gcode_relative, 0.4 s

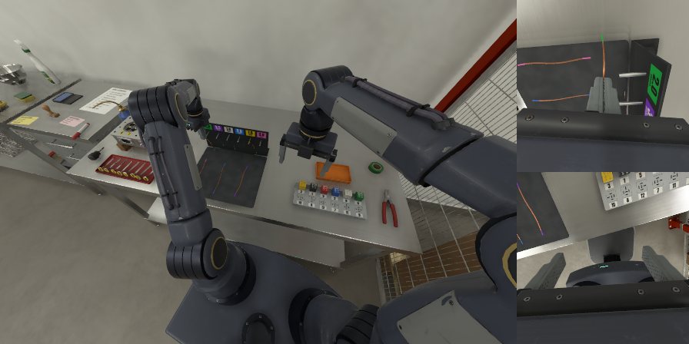R 374 49 1160, 0 0 -100, 0 -100 0, 110. L 491 526 996, -1 0 -100, 100 3 -1, 1. Camera 40 33 1546, 54 25 -80, 42 -91 0

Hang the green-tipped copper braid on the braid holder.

T2 G91 G1 X31.1 Y7.7 Z-7.2 A0.1 B-0.3 C1.1 S3.1
